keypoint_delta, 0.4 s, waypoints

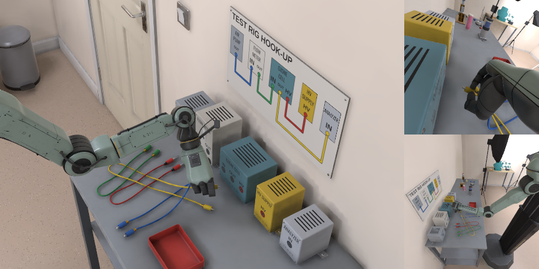R 38 1321 1207, 25 97 8, 13 5 -99, 0, tips 23 41 128, 25 68 131, 8 52 79, -13 49 71. Base. Camera 1366, 0 67 74, 100 -1 0

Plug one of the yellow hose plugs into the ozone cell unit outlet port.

R502502483480497529497499525t503521490i504479486m500502497r499502497 B500500500
